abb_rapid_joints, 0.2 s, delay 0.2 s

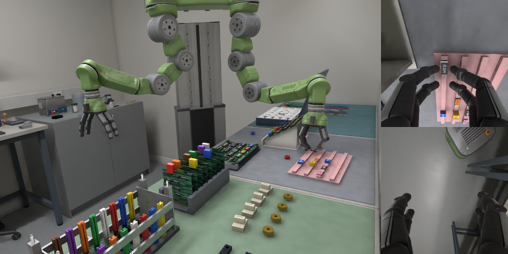R joints 65 -30 74 69 121 147 0, 228 -519 141, 0 0 -100, 57 82 0, 126, tips 18 -74 147, 18 74 147, -18 74 147, -18 -74 147. L joints 27 -9 27 86 142 128 -32, 429 339 30, 9 -11 -99, 77 64 0, 20, tips 18 18 146, 18 -18 147, -18 -18 147, -18 18 147. Torso joints 820. Base. Camera 1348 -353 425, -95 19 -26, 21 98 -6
T_ROB_R: MoveAbsJ [65.3,-30.3,73.7,68.5,120.8,146.7,0.4], vmax, fine, tool0;
T_ROB_R: g_MoveTo 126.1;
T_ROB_R: Set_thumb [18.4,-73.8,146.7];
T_ROB_R: Set_index [18.4,73.7,146.7];
T_ROB_R: Set_middle [-18.4,73.7,146.7];
T_ROB_R: Set_ring [-18.4,-73.7,146.7];
T_ROB_L: MoveAbsJ [27.3,-8.7,27.2,85.6,142.4,127.8,-31.6], vmax, fine, tool0;
T_ROB_L: g_MoveTo 20.1;
T_ROB_L: Set_thumb [18.3,18.1,146.4];
T_ROB_L: Set_index [18.4,-18.0,146.8];
T_ROB_L: Set_middle [-18.4,-18.2,146.5];
T_ROB_L: Set_ring [-18.4,18.3,146.6];
Set_torso [819.9];
Set_base [0.0,0.0,0.0];

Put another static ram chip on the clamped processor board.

T_ROB_R: MoveAbsJ [65.2,-30.3,73.8,68.6,120.7,146.7,0.5], vmax, fine, tool0;
T_ROB_R: Set_middle [-18.4,73.6,146.7];
T_ROB_L: MoveAbsJ [27.3,-8.3,25.9,85.0,143.8,125.5,-30.3], vmax, fine, tool0;
T_ROB_L: g_MoveTo 12.4;
T_ROB_L: Set_thumb [18.3,13.1,146.4];
T_ROB_L: Set_index [18.4,-13.1,146.5];
T_ROB_L: Set_middle [-18.4,-13.2,146.5];
T_ROB_L: Set_ring [-18.4,13.2,146.6];
Set_base [0.0,-0.1,0.0];
